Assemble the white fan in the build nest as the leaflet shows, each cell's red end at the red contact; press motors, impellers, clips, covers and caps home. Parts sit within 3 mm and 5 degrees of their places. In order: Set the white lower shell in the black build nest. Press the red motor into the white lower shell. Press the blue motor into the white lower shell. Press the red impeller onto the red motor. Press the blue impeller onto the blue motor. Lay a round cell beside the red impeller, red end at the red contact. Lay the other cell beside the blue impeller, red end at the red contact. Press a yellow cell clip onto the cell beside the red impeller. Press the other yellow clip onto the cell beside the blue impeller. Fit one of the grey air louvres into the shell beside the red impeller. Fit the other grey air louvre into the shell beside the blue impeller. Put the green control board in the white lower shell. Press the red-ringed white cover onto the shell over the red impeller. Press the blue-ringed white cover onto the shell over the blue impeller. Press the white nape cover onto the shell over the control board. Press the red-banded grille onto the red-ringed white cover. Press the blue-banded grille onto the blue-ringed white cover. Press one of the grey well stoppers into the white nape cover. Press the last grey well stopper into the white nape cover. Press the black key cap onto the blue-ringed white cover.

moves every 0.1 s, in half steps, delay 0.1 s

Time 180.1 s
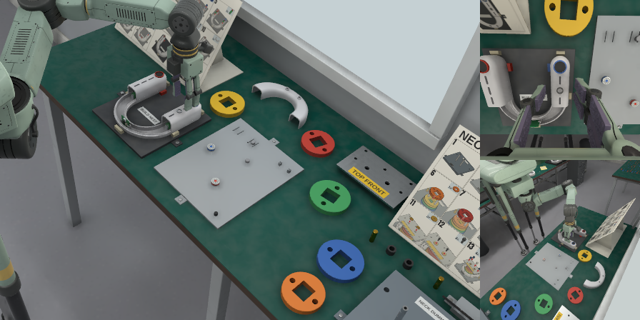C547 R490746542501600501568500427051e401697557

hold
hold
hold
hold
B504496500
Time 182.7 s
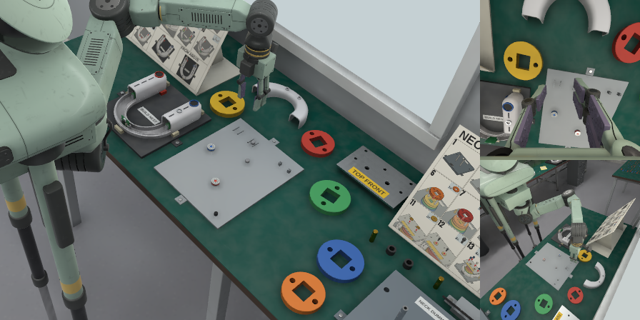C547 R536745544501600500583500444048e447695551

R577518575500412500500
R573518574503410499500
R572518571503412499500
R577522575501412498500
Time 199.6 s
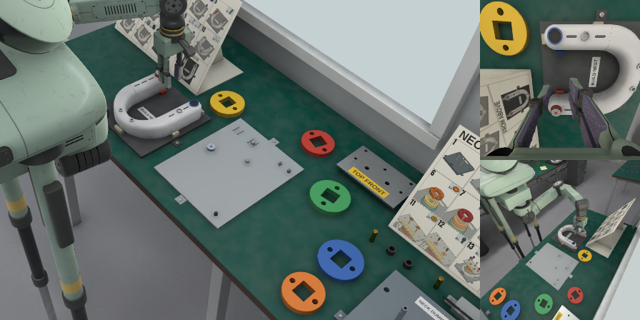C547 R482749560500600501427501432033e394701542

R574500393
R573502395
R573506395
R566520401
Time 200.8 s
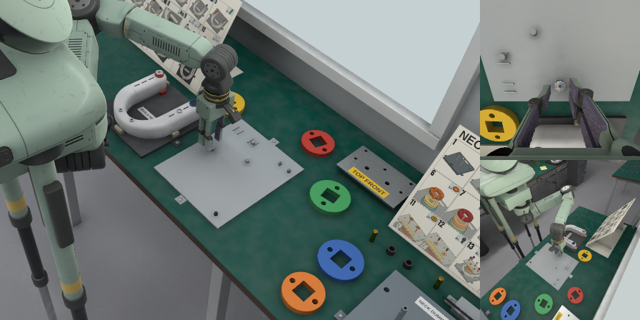C547 R510762518500600500427500432033e426697551

R500512500
R500526500500502500500
R500528500
R500520500500500500478
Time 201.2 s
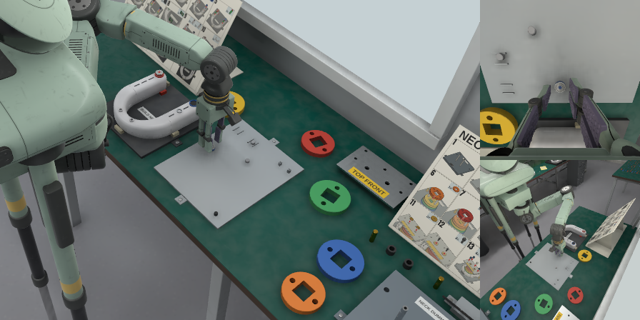C547 R510764518500600500427500432033e427698551

R500508500
R500504500500498500500
hold
hold
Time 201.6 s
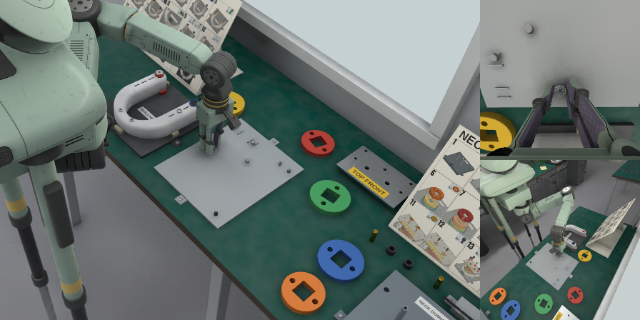C547 R510767518500600500426500432024e427699552

hold
hold
R499472502
R495442509
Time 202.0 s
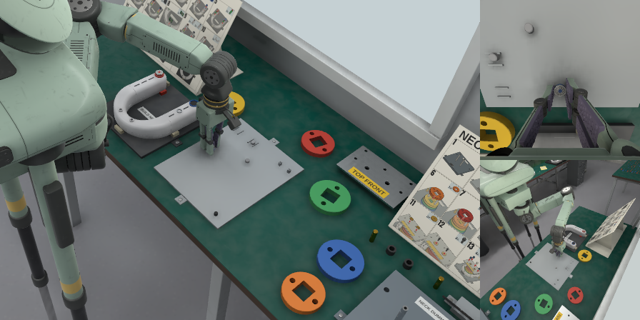C547 R511767518500600500427500432020e427699552

R482420536
R471418566
R458440597500500500500
R450476612
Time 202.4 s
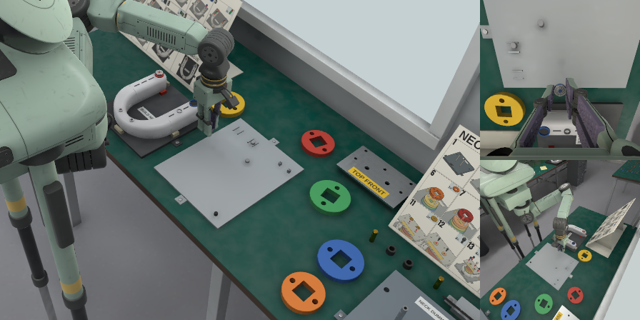C547 R507753525500600500427500432020e420694549

R453502604
R463514582
R478514547
R491510518
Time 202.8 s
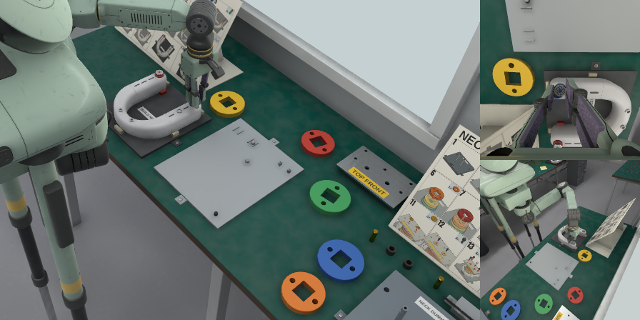C547 R499750544500600499427500432020e408698547

hold
R500502500
hold
hold
R500502500
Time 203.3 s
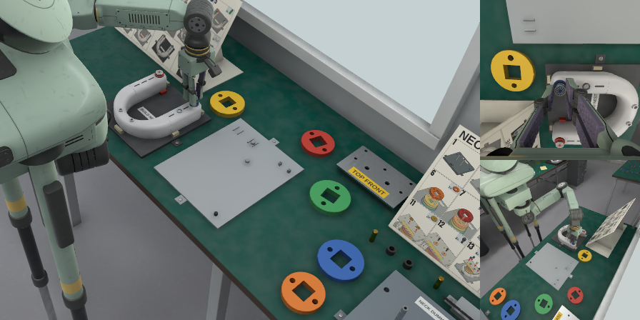C547 R497752548500600500427500432020e407699547

R500508500
R500514500
R500520500
R500524500
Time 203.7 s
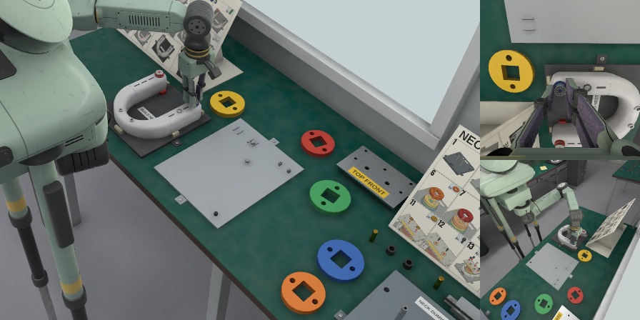C547 R497754548500600500427500432020e407700547

R500528500
R500530500
R500526500
R500518500
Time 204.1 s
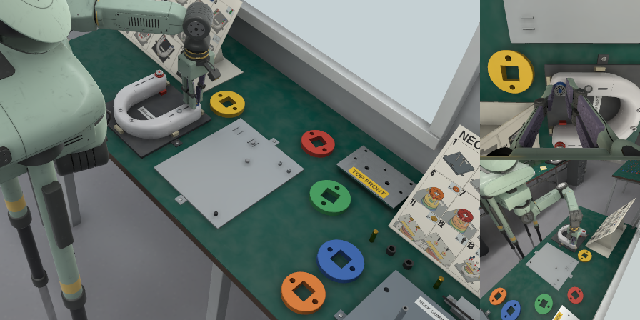C547 R497755548501600501427501432020e407700547

R500508500
R500500500
R500494500
R500492500
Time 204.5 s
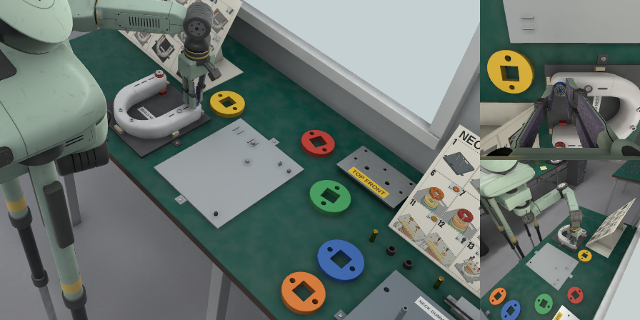C547 R497755548500600500427500432020e407700547

hold
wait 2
R500502500
R500506500500500500510
hold
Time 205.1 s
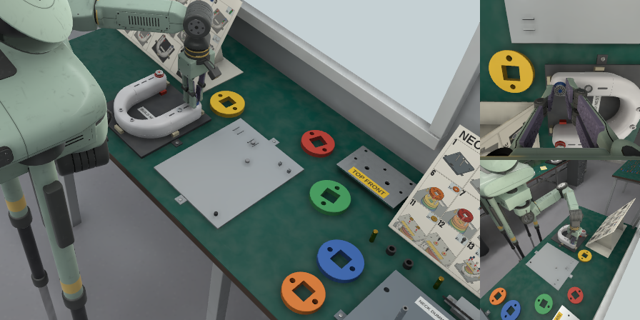C547 R497754548501600500427500432020e406700547

hold
hold
hold
hold
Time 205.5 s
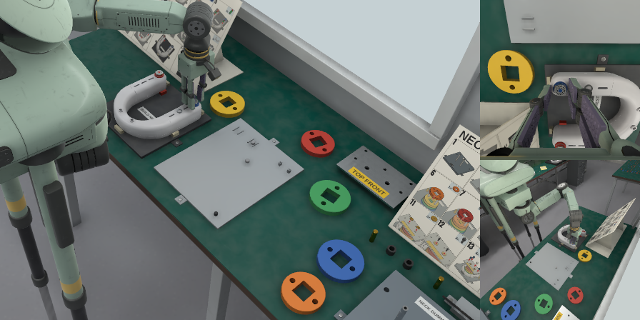C547 R497754548501600500427500432030e406700547

R514482492
R534466483500500500497
R569468464
R601480446499500502495
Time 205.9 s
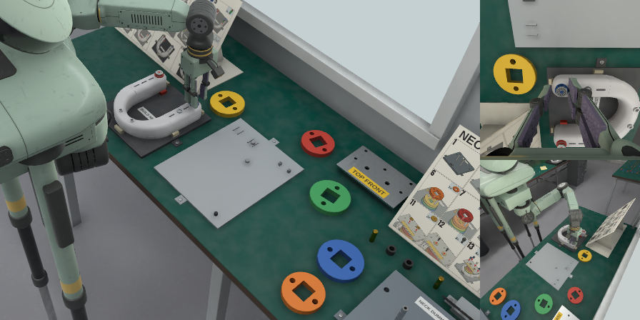C547 R500751547501600500427500432030e410698548

R617494437
R620504434
R615524438
R604548443501500498500
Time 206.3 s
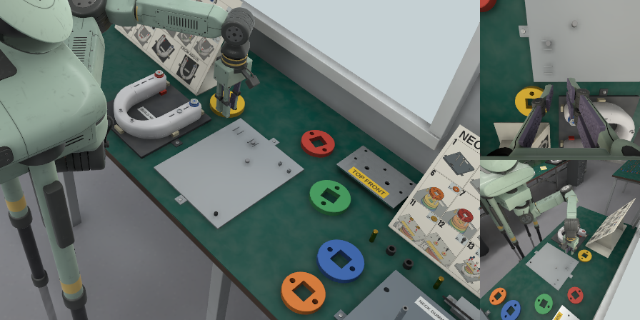C547 R520749536499600500427499432025e434694551

R571568462
R537572480
R513550494
R503522499
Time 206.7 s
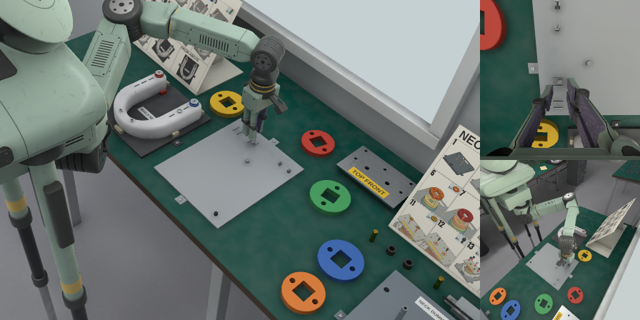C547 R539761526499600500427499432025e452698551

hold
hold
hold
R497480508
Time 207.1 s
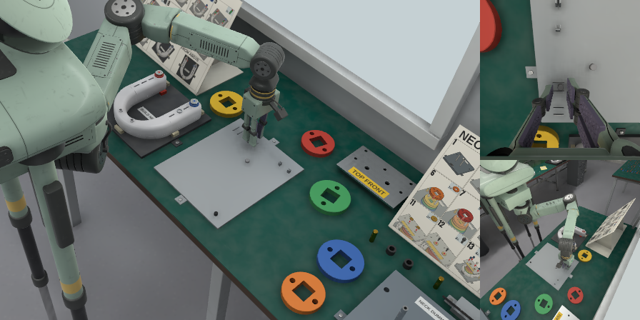C547 R539763525500600500427500432025e452699551

R493460519
R484458549
R475474580
R474494582
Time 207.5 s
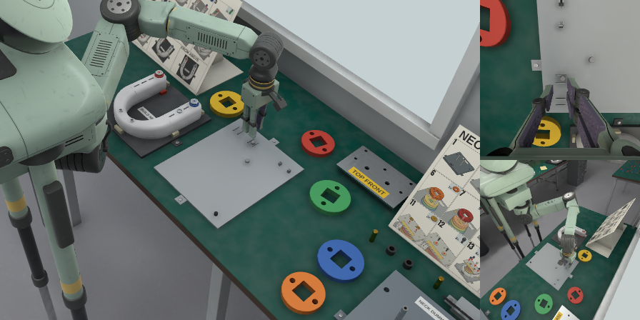C547 R537757530500600500427500432025e449697551

R479508563
R489512534
R498508512
R499504502
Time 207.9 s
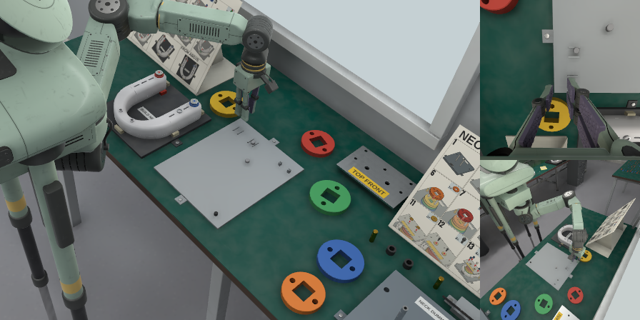C547 R533758544500600499427500432025e443699552

hold
hold
hold
R506492483
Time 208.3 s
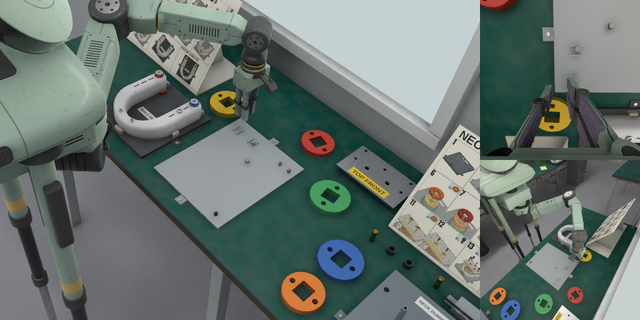C547 R533758544500600500427500432025e443699552

R511484464
R522490434
R527506414
R523530427
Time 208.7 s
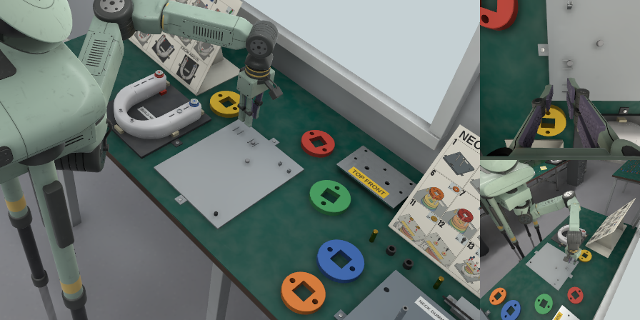C547 R536756534500600500427500432025e446697551

R515544454
R507536481
R502518494
hold
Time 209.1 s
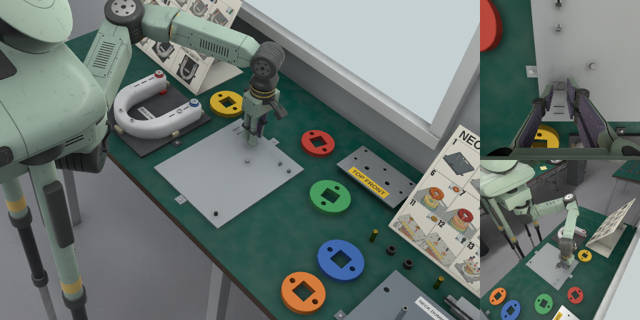C547 R539763526500600500427500432025e452699551

hold
hold
R498480506
R494460517
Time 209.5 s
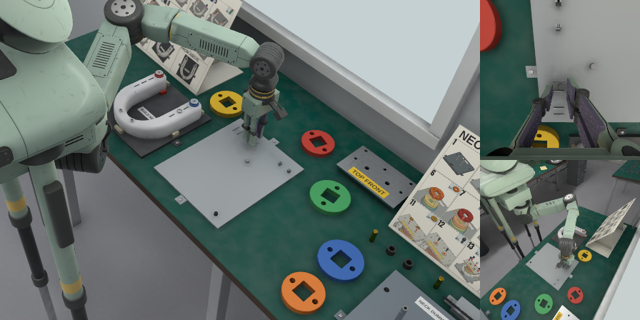C547 R539764526500600500427500432025e452699551

R484458549
R475474580
R473494584
R478508564
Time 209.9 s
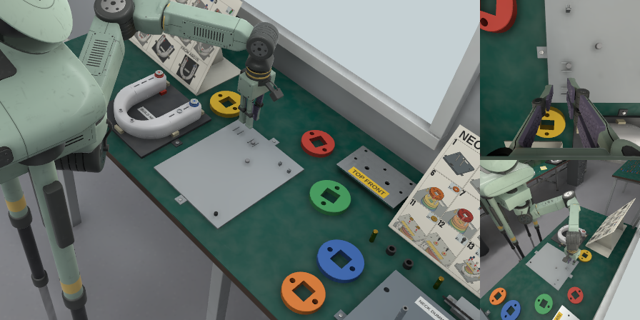C547 R535756538500600500427500432025e447697551

R489512534
R497508514
hold
R501502498
